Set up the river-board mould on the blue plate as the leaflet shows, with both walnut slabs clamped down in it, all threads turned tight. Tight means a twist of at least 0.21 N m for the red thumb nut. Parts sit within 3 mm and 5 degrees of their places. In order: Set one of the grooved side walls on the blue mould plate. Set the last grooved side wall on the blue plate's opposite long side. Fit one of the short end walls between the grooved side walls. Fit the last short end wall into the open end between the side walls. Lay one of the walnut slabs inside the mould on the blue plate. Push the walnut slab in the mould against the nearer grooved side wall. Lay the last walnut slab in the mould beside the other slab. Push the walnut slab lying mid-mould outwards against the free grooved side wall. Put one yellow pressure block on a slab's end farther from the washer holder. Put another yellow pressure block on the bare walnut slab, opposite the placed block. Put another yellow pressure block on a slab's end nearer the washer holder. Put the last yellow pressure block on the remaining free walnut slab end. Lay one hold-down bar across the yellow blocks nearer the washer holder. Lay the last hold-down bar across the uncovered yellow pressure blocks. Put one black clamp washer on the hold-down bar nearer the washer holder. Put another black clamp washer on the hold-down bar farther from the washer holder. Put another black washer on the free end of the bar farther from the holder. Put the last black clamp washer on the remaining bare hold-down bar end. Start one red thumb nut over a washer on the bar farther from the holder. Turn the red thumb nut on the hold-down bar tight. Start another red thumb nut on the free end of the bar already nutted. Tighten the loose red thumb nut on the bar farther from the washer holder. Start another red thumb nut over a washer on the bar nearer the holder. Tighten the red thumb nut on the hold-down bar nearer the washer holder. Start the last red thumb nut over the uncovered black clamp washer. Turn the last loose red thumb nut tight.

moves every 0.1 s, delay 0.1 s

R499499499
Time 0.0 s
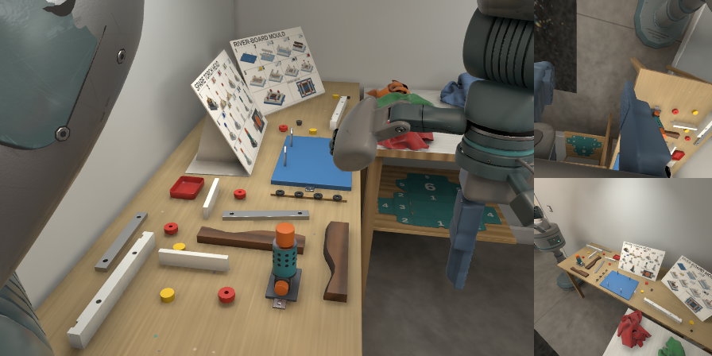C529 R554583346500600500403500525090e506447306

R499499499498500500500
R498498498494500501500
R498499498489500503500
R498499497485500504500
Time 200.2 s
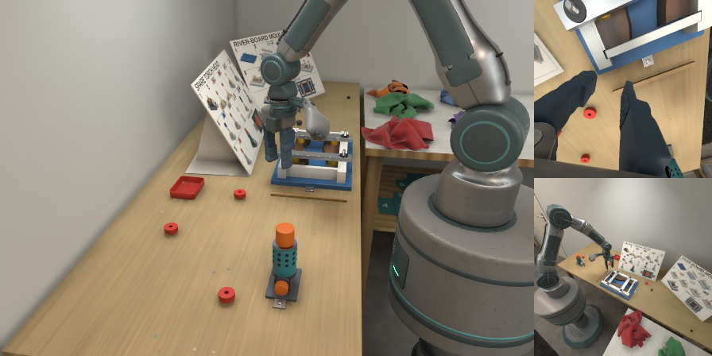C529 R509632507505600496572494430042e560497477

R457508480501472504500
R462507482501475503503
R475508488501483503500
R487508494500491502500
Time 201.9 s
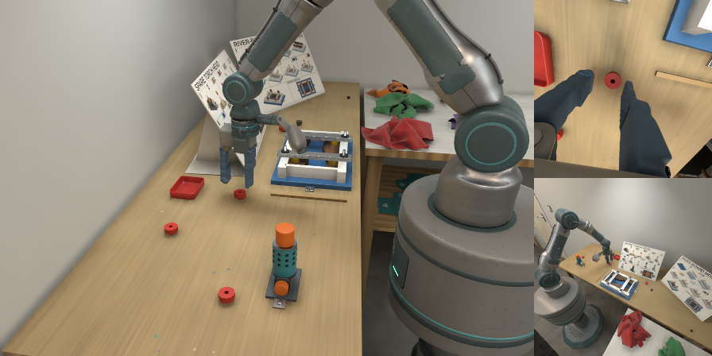C529 R486639497500600500597500475045e546505473

R501519499
R501517499
R500511500
R499506500
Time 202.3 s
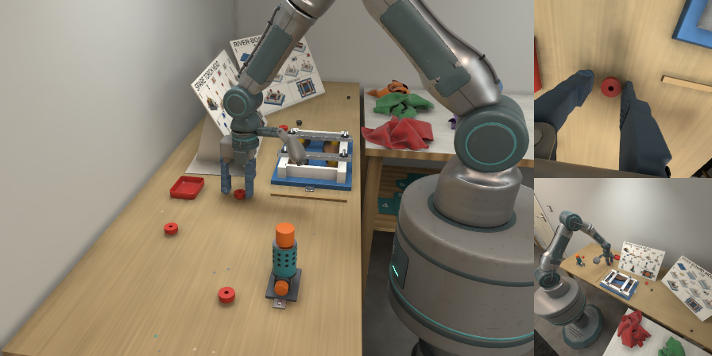C529 R486647497500600500597500474045e542509474

R498501500
hold
hold
R501499499500500500460
R501499499500500500460
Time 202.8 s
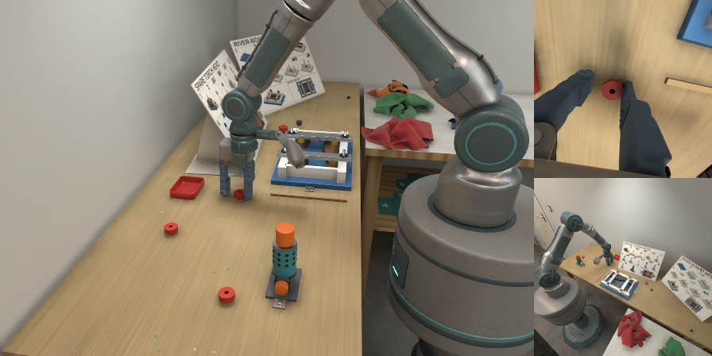C529 R485648497500600500597500474045e541510475

R501498499500500500460
R501498499500500501468
hold
hold
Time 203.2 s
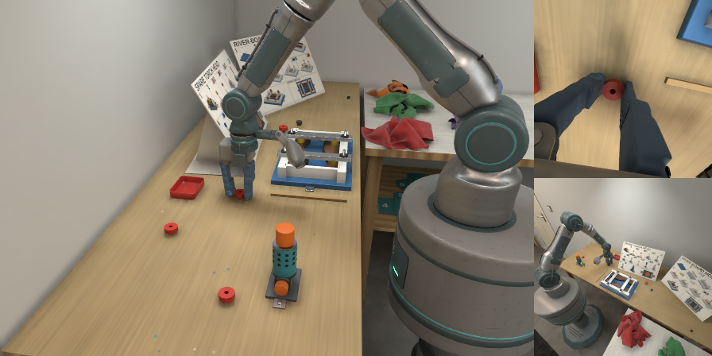C529 R485648497500600500597500474030e541510475

hold
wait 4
R502486501
R505474504501499500500
R515473511500498500500
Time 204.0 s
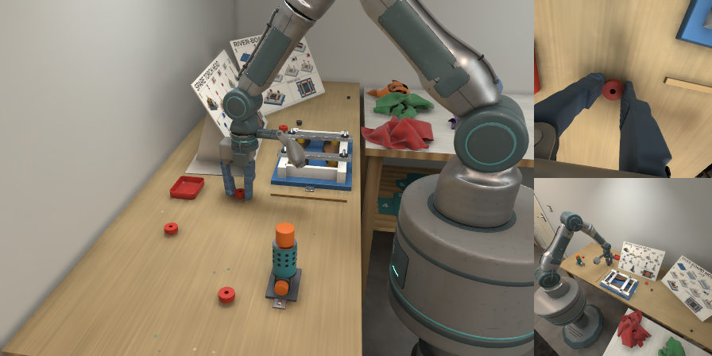C529 R486646497500600500597500474030e542509474

R524479518500497499500
R532482527500496499500
R538481532500496500500
R541481534500496500500
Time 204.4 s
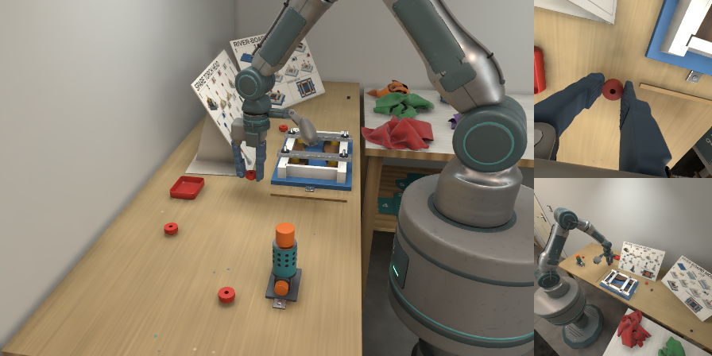C529 R495637505500600500598500479030e552502476

R542482534501495499500
R542484535501495499500
R542486535501495499500
R542488535501495499500
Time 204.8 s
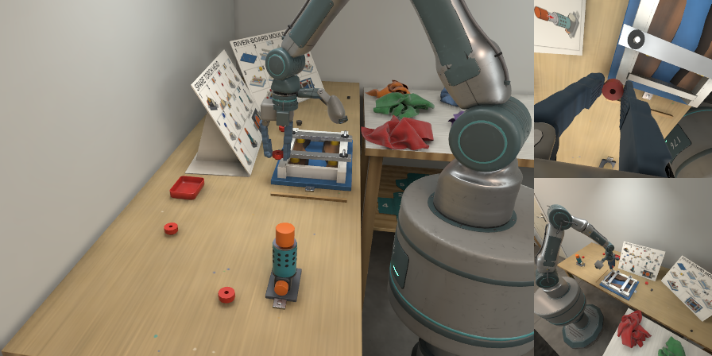C529 R513629521499600500599501486030e565496481

R542489535501495499500
R543490536500495499500
R543491536501495499500
R543493536501495499500
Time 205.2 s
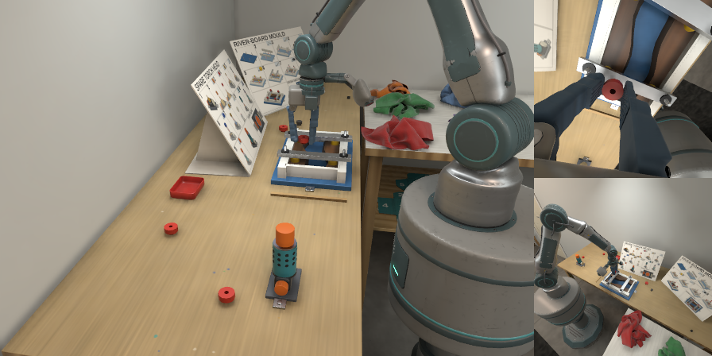C529 R531625536499600499600501494030e575494486

R543495536501494499500
R543498537501495499500
R542499536501495499500
R538500532501495500500
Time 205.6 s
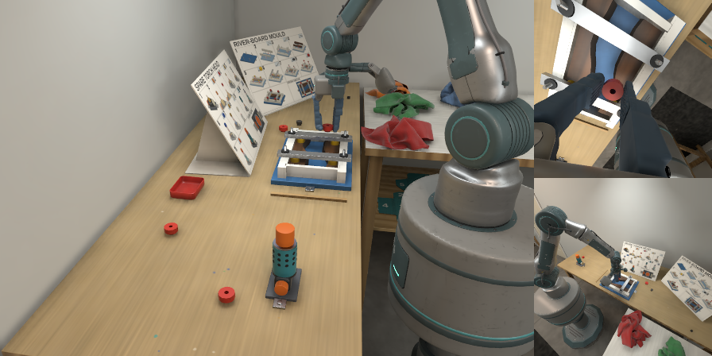C529 R550623553499600500600501502030e583494492

R531502526501496500500
R520506516
R509509507
R503506501
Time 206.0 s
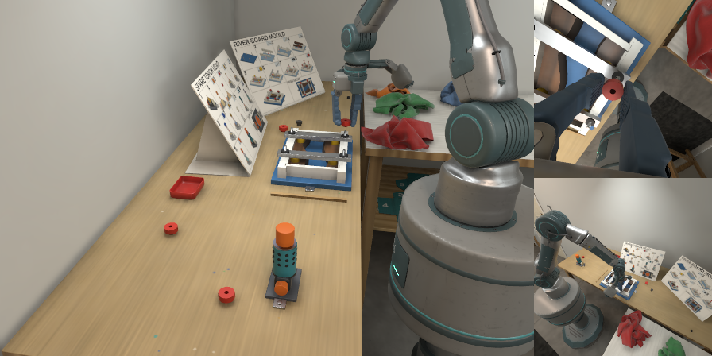C529 R563624564499600500600501508030e588496499

R501502499
R501499499500500500500
hold
hold
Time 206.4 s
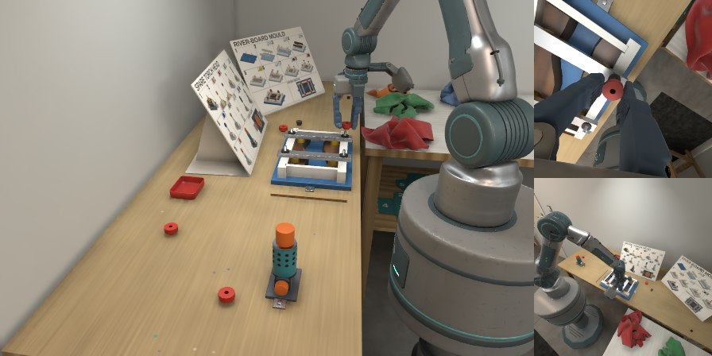C529 R563626564500600500600500508030e588497500

hold
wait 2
R500501500
R499503500
R499506499
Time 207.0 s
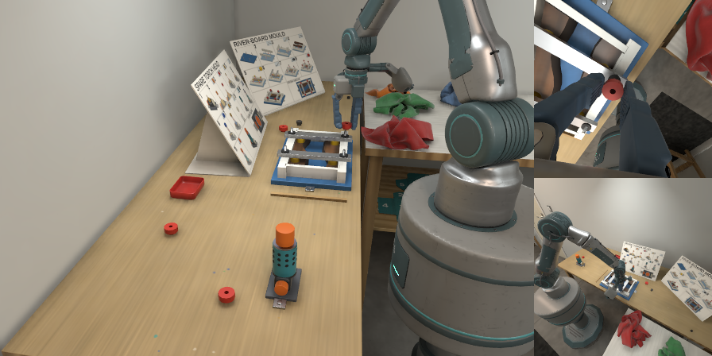C529 R563627565500600500600500508030e588497500

R500506499
hold
R500501499
hold
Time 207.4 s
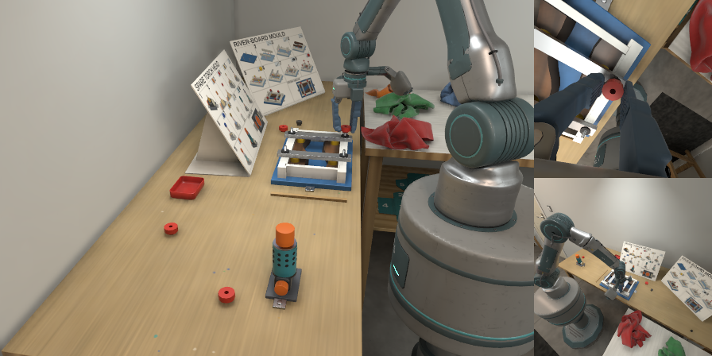C529 R563629565500600500600500508030e587499502

hold
R501503499
R501506499500504500500
R500504496500524500500
R499500494501546500500
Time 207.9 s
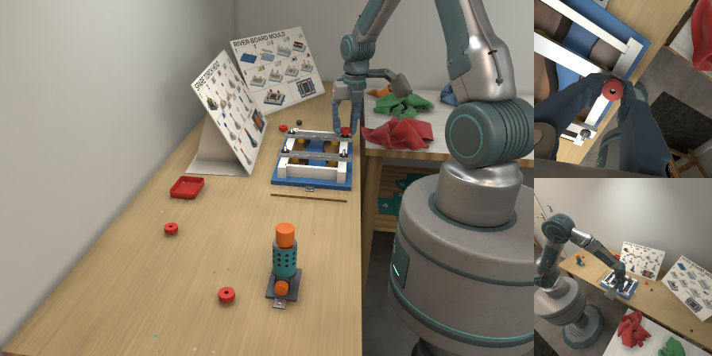C529 R563631564500600500600500501030e587499503

R498500493501557500500
R496500493500559500500
R495500494500559501500
R493500495500559501500
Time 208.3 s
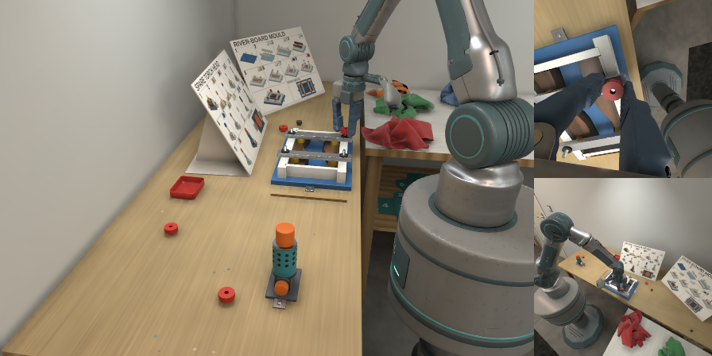C529 R562631561500600500567500426030e586498501

R493500497500558501500
R492500499501558501500
R492500501501559501500
R492500502501559501500
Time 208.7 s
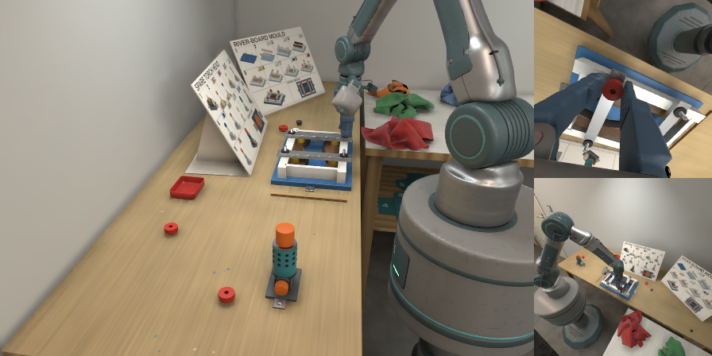C529 R559631560501600500484500401030e585498500

R493500504501558501500
R494500505501558501500
R495500507502558500500
R497500508502558500500
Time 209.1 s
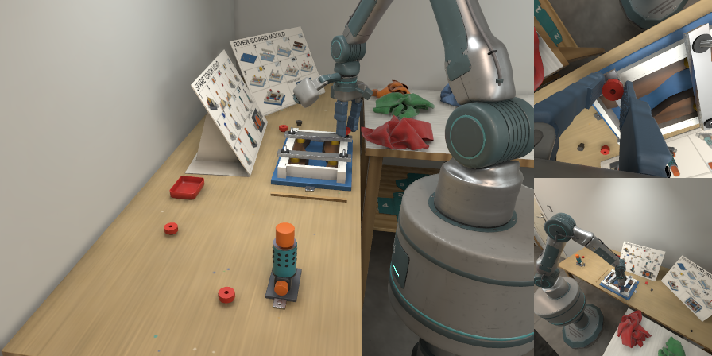C529 R556631562500600499413500450030e584500502

R498500508502559500500
R500500508502559500500
R502500508502558500500
R504500507502558499500
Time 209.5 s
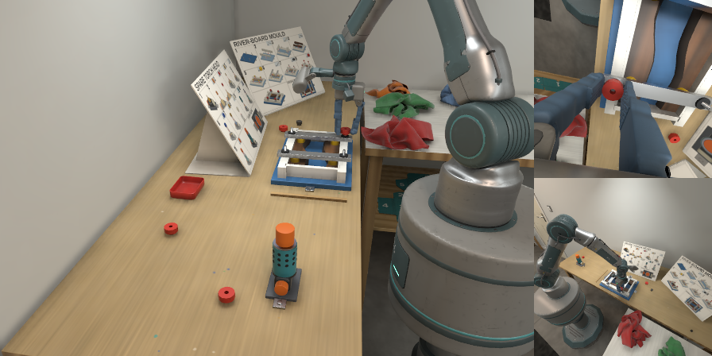C529 R556631565499600498407500536030e583501504

R505500507501559499500
R507500505501559499500
R507500504501558499500
R508500502501558499500
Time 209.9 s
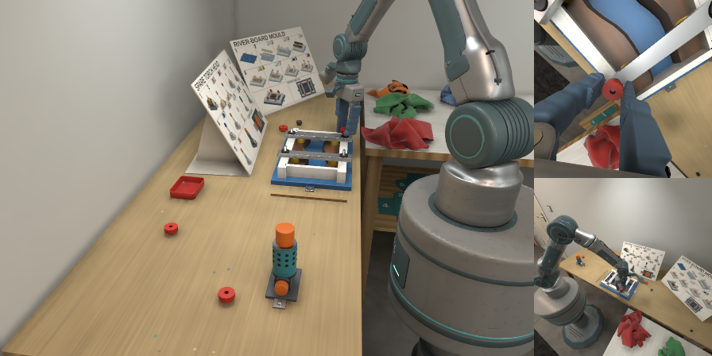C529 R558631568499600499468500595030e584502505

R508500500501559499500
R508500498500559499500
R507500497500559499500
R506500496500555499500
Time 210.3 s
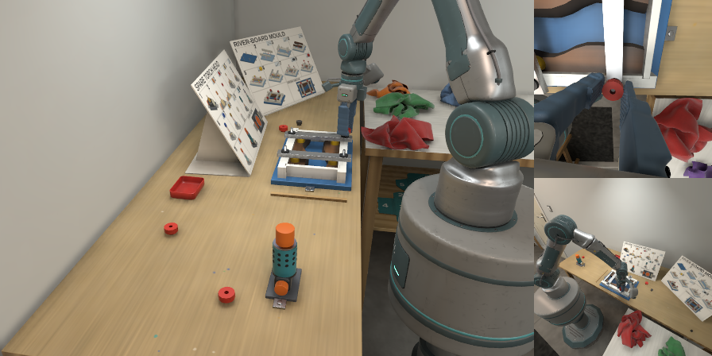C529 R561631567498600500554501584030e586501504

R504500497500534499500
R501500499499512499500
hold
R500500500
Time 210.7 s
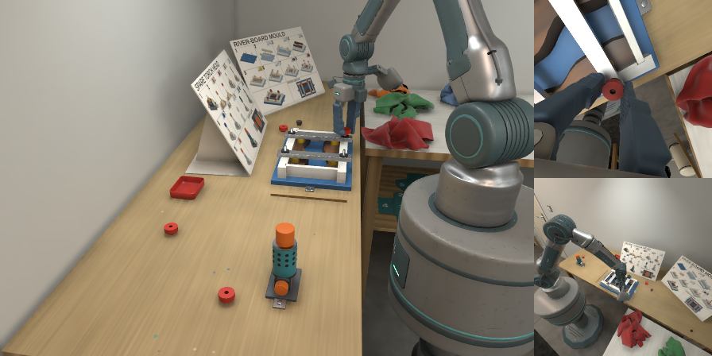C529 R562631566499600500583501556030e587500504

R500500500501501500510
R500500500501501500508
R500500499500500500500
hold
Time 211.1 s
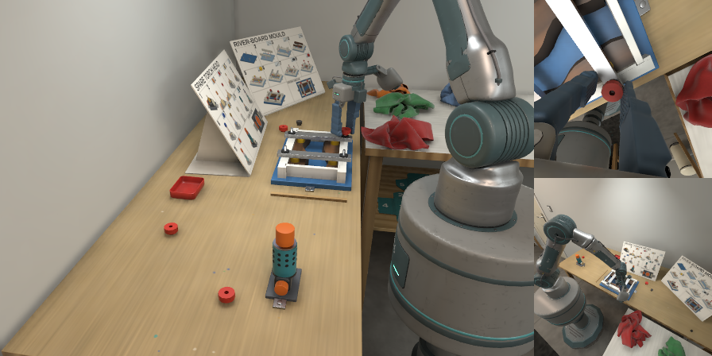C529 R562632567500600500583500555038e586500504

R501499499500496500500
R500499502500475500500
R497498504500453500500
R495498504500443500500
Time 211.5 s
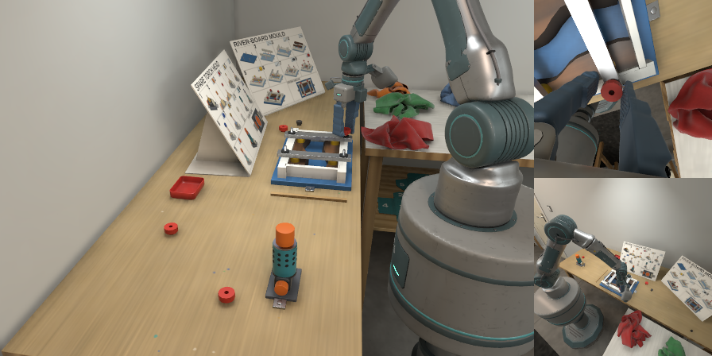C529 R562632568500600500566500575038e586501504

R493498502500441500500
R492498500500441501500
R492498498500441501500
R493499496500441500500
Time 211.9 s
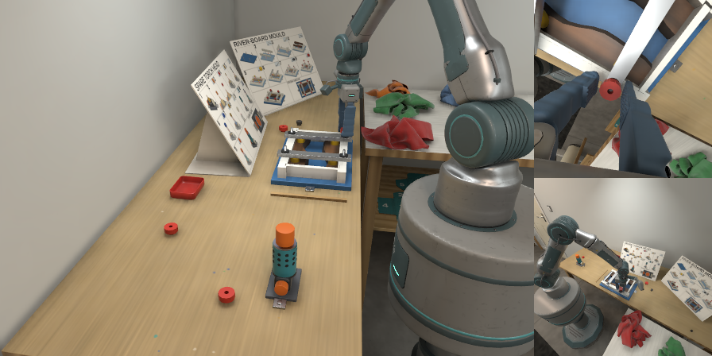C529 R558631569500600500483500599038e585502505

R493499495500442500500
R495499493500442501500
R496498491499441501500
R498498491499441501500
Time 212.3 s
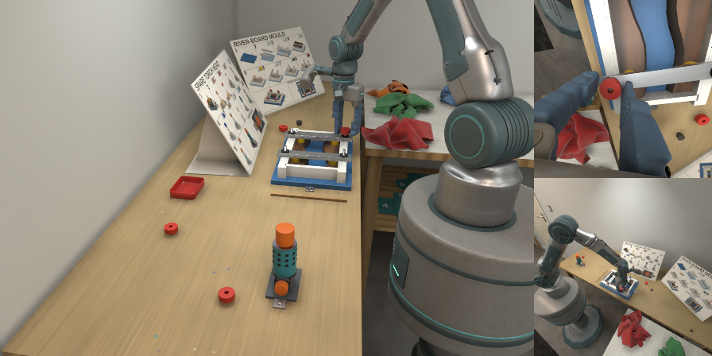C529 R555632566500600500412500548038e583502504

R500499490500441500500
R502499490500442500500
R504498491499442500500
R506499492499441500500
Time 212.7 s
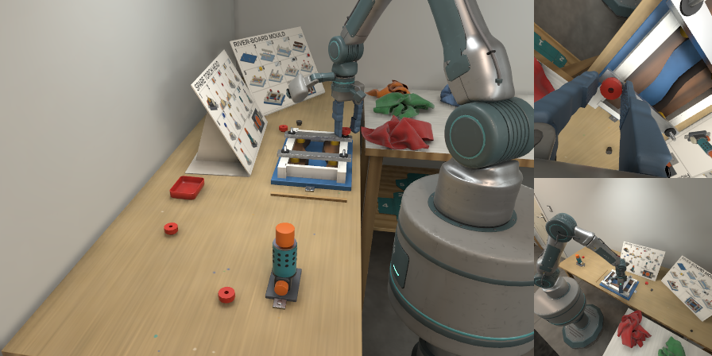C529 R555632563501600500408501462038e583500502

R507499493499441500500
R508498494499441500500
R510498496499442500500
R510499498499442500500
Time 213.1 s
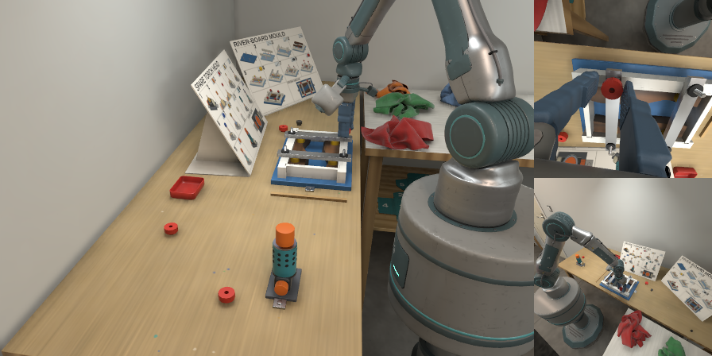C529 R558631560500600500473500404038e584499500

R509499500500441500500
R509499502500441500500
R509499504500441500500
R507499505500441499500
